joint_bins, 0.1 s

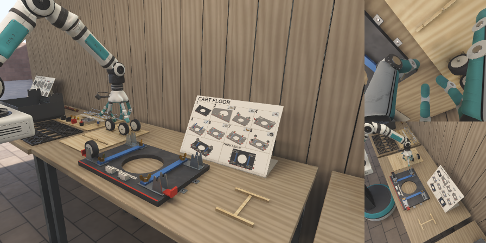R joints 4 31 103 -1 47 -3, 588 -42 140, -1 -1 -100, 100 -1 -1, 43, tips 0 -30 146, 110 -36 132, 17 24 147, -17 24 147, -111 -36 131. Torso joints 693. Base. Camera -150 -1007 464, 77 57 -28, 60 -80 1

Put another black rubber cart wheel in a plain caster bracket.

124 139 109 128 136 131 70 128 128 128 128 128 128 128 128 128 128 128 128 128 128 128 128 128 128 128
